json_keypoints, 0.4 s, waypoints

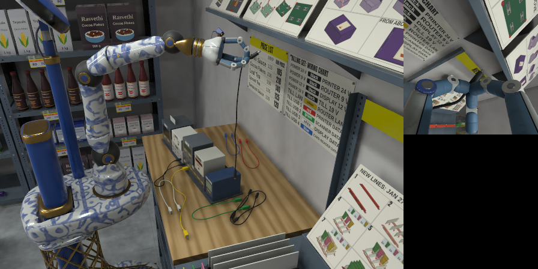R 511 -327 1534, 80 -58 -17, -44 -75 49, 0, tips 0 -9 134, 5 3 132, -8 6 134. Base. Camera -40 -1182 1790, 36 81 -46, 91 -42 -2
{"arm": {"points": [415.3, -258.0, 1554.9, 515.7, -319.3, 1529.1, 506.8, -334.7, 1539.2], "thumb": [0.0, -9.3, 133.7], "index": [4.7, 2.7, 131.6], "middle": [-7.8, 6.1, 133.9]}, "base": [0.0, 0.0, 0.000]}

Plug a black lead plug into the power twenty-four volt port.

{"arm": {"points": [415.2, -258.0, 1553.0, 515.9, -319.7, 1529.0, 507.0, -334.7, 1538.8], "thumb": [0.0, -1.2, 127.7], "index": [-3.3, -2.3, 125.4], "middle": [2.2, -0.9, 124.8]}, "base": [-1.3, 7.7, 0.000]}
